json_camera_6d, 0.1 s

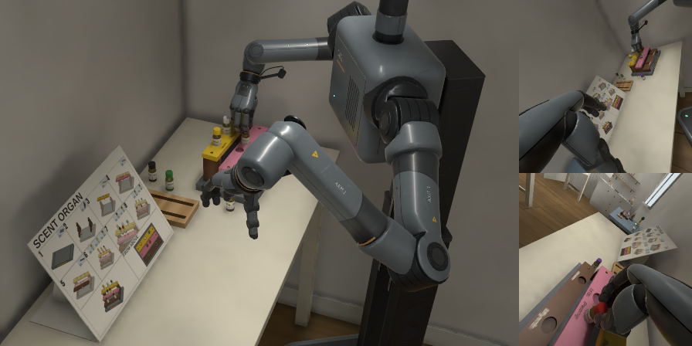R -41 -142 2131, -3 80 61, -39 55 -74, 18, tips 16 28 124, 25 63 125, 6 63 125, -14 43 56. L -43 79 1332, -5 80 59, 53 52 -66, 96, tips 17 13 122, 29 -106 123, 6 -107 125, -18 -107 121. Base. Camera 1308, 4 -80 -59
{"right": {"position": [-0.041, -0.142, 2.131], "rotation": [0.920, 0.260, -0.295, -0.392, 0.548, -0.739], "gripper": 0.018, "thumb": [0.016, 0.028, 0.124], "index": [0.025, 0.063, 0.125], "middle": [0.006, 0.063, 0.125], "ring": [-0.014, 0.043, 0.056]}, "left": {"position": [-0.043, 0.079, 1.332], "rotation": [0.844, -0.285, 0.454, 0.534, 0.524, -0.664], "gripper": 0.096, "thumb": [0.017, 0.013, 0.122], "index": [0.029, -0.106, 0.123], "middle": [0.006, -0.107, 0.125], "ring": [-0.018, -0.107, 0.121]}, "base": [0.000, 0.000, 0.000]}

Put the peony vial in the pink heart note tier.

{"right": {"position": [-0.042, -0.157, 2.110], "rotation": [0.936, 0.231, -0.266, -0.351, 0.554, -0.755], "gripper": 0.033, "thumb": [0.016, 0.021, 0.124], "index": [0.026, 0.072, 0.125], "middle": [0.006, 0.073, 0.125], "ring": [-0.014, 0.041, 0.062]}, "left": {"position": [-0.043, 0.079, 1.332], "rotation": [0.844, -0.285, 0.454, 0.534, 0.524, -0.664], "gripper": 0.096, "thumb": [0.017, 0.013, 0.122], "index": [0.029, -0.106, 0.123], "middle": [0.006, -0.107, 0.125], "ring": [-0.018, -0.107, 0.121]}, "base": [0.000, 0.000, 0.000]}
